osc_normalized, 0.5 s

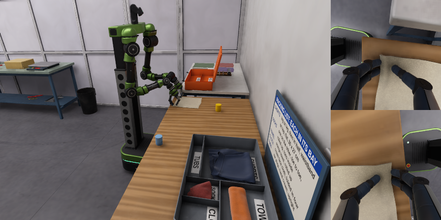R 387 -47 18, 4 0 -100, -100 4 -4, 23, tips 0 -21 146, 12 19 147, -12 19 147. L 380 147 17, 4 2 -100, 99 10 4, 23, tips 0 21 145, 12 -18 146, -12 -19 146. Base. Camera 912 -1882 849, -29 86 -42, 95 30 -5

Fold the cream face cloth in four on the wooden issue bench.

[0.043, -0.003, -0.001, 0.000, 0.000, 0.000, 0.83, 0.000, 0.005, -0.003, 0.000, -0.056, -0.001, 0.000, -0.055, 0.001, 0.038, 0.003, 0.003, 0.000, 0.000, 0.000, 0.85, 0.000, -0.026, 0.001, 0.000, 0.045, 0.000, 0.000, 0.032, -0.001, 0.000, 0.000, 0.000]
